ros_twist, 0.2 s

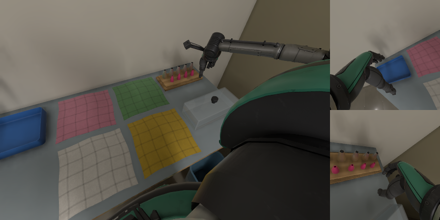R 452 -560 120, 1 -2 -100, 59 -81 3, 48, tips 15 15 124, 24 78 125, 6 78 125, -10 41 65, -21 39 60. L 545 240 324, 0 0 -100, -100 0 0, 96, tips 15 12 123, 21 -106 124, 4 -106 125, -13 -107 122, -28 -104 102. Base. Head -36 49. Camera 91 -46 536, 49 -38 -78, -58 -81 4

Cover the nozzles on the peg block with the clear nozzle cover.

right_twist: {linear: {x: -0.159, y: 0.069, z: 0.037}, angular: {x: 0.01, y: 0.04, z: 0.58}}
right_gripper: {position: 0.048}
right_thumb: {thumb_x: 0.000, thumb_y: 0.000, thumb_z: 0.000}
right_index: {index_x: 0.000, index_y: 0.000, index_z: 0.000}
right_middle: {middle_x: 0.000, middle_y: 0.000, middle_z: 0.000}
right_ring: {ring_x: 0.000, ring_y: 0.000, ring_z: 0.000}
right_little: {little_x: 0.000, little_y: 0.000, little_z: 0.000}
left_twist: {linear: {x: 0.000, y: 0.000, z: 0.000}, angular: {x: 0.00, y: 0.00, z: 0.00}}
left_gripper: {position: 0.096}
left_thumb: {thumb_x: 0.000, thumb_y: 0.000, thumb_z: 0.000}
left_index: {index_x: 0.000, index_y: 0.000, index_z: 0.000}
left_middle: {middle_x: 0.000, middle_y: 0.000, middle_z: 0.000}
left_ring: {ring_x: 0.000, ring_y: 0.000, ring_z: 0.000}
left_little: {little_x: 0.000, little_y: 0.000, little_z: 0.000}
cmd_vel: {linear: {x: 0.000, y: 0.000}, angular: {z: 0.00}}
head: {pan: 0.00, tilt: 0.00}
